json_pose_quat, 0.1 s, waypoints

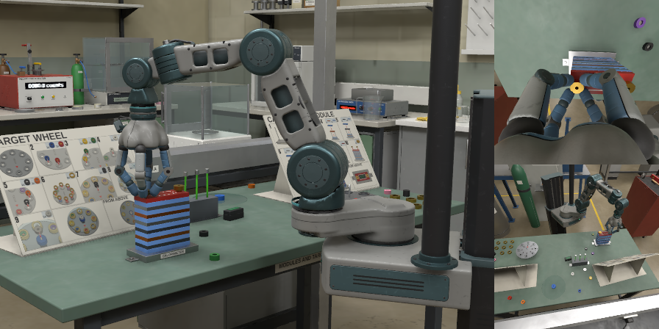R 584 110 1022, 0 0 -100, -96 -29 0, 22, tips 0 -20 157, 21 0 157, 0 20 158, -20 0 157. Base. Camera -111 1550 1342, 30 -94 -16, -95 -30 1
{"arm": {"position": [0.584, 0.110, 1.022], "rotation": [0.000, 0.803, -0.596, -0.001], "gripper": 0.022, "thumb": [0.000, -0.020, 0.157], "index": [0.021, 0.000, 0.157], "middle": [0.000, 0.020, 0.158], "ring": [-0.020, 0.000, 0.157]}, "base": [0.000, 0.000, 0.000]}

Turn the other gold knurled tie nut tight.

{"arm": {"position": [0.583, 0.110, 1.024], "rotation": [0.001, 0.966, -0.260, 0.000], "gripper": 0.027, "thumb": [0.000, -0.023, 0.157], "index": [0.024, 0.000, 0.157], "middle": [0.000, 0.023, 0.157], "ring": [-0.023, 0.000, 0.157]}}
